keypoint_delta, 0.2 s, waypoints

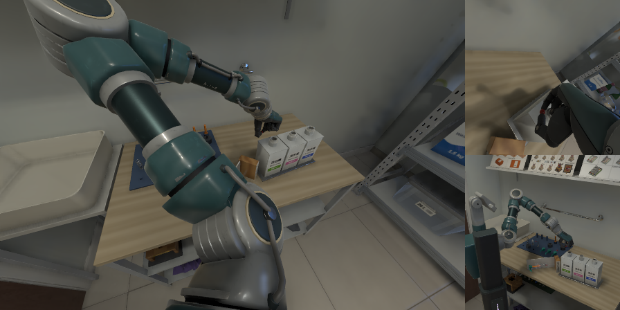R 115 371 479, -1 100 0, 66 0 75, 2, tips 17 34 106, 18 58 108, 6 44 66, -10 41 60, -21 40 54. Base. Head -84 45. Camera 565, 0 71 70, 100 0 0

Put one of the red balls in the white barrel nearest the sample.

R525498494504501503498501496t500502499i500497499m500500500r499500499l500500499 B500500500
